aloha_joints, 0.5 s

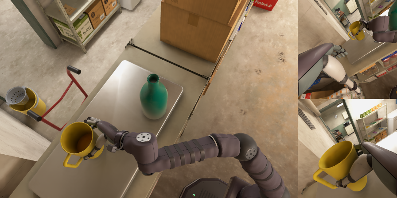R joints -5 43 45 65 -93 44 126, 825 51 1433, 57 68 -46, 78 -63 2, 95, tips 15 -10 141, 21 99 141, 4 100 141, -13 100 136, -28 96 121. L joints -28 14 28 39 -50 109 22, 456 196 1588, 0 0 -100, -100 0 0, 114, tips 15 24 137, 21 -109 141, 4 -109 140, -13 -110 136, -28 -111 118. Torso joints 588. Camera 522 43 2123, 24 -34 -91, -86 -51 -4
[-0.483, 0.239, 0.480, 0.689, -0.875, 1.896, 0.381, 1.00, 0.015, 0.024, 0.137, 0.021, -0.109, 0.141, 0.004, -0.109, 0.140, -0.013, -0.110, 0.136, -0.028, -0.111, 0.118, -0.079, 0.753, 0.791, 1.130, -1.631, 0.769, 2.203, 0.83, 0.015, -0.010, 0.141, 0.021, 0.099, 0.141, 0.004, 0.100, 0.141, -0.013, 0.100, 0.136, -0.028, 0.096, 0.121, 0.588]

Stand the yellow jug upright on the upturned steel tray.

[-0.484, 0.241, 0.481, 0.686, -0.877, 1.897, 0.379, 1.00, 0.015, 0.024, 0.137, 0.021, -0.109, 0.141, 0.004, -0.109, 0.140, -0.013, -0.110, 0.136, -0.028, -0.111, 0.118, 0.041, 0.357, 0.820, 1.558, -1.637, 0.879, 2.384, 0.70, 0.015, 0.030, 0.142, 0.020, 0.072, 0.139, 0.004, 0.084, 0.139, -0.012, 0.092, 0.136, -0.028, 0.096, 0.121, 0.587]
